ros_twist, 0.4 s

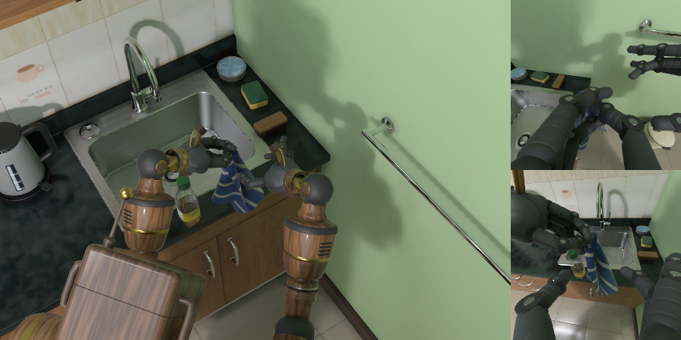R 715 -51 511, 50 73 -46, 82 -57 0, 74, tips 0 -47 145, 23 101 131, 0 45 147, -23 103 129. L 749 33 508, 66 -58 -47, -65 -76 1, 0, tips 0 -1 141, 23 13 140, 0 -13 151, -23 14 139. Camera -313 -319 1884, 59 15 -79, 22 -98 -3

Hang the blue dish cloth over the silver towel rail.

right_twist: {linear: {x: 0.022, y: 0.032, z: -0.021}, angular: {x: 0.00, y: 0.00, z: 0.00}}
right_gripper: {position: 0.074}
right_thumb: {thumb_x: 0.000, thumb_y: 0.000, thumb_z: 0.000}
right_index: {index_x: 0.000, index_y: 0.000, index_z: 0.000}
right_middle: {middle_x: 0.000, middle_y: 0.000, middle_z: 0.000}
right_ring: {ring_x: 0.000, ring_y: 0.000, ring_z: 0.000}
left_twist: {linear: {x: 0.000, y: 0.000, z: 0.000}, angular: {x: 0.00, y: 0.00, z: 0.00}}
left_gripper: {position: 0.000}
left_thumb: {thumb_x: 0.000, thumb_y: 0.000, thumb_z: 0.000}
left_index: {index_x: 0.000, index_y: 0.000, index_z: 0.000}
left_middle: {middle_x: 0.000, middle_y: 0.000, middle_z: 0.000}
left_ring: {ring_x: 0.000, ring_y: 0.000, ring_z: 0.000}
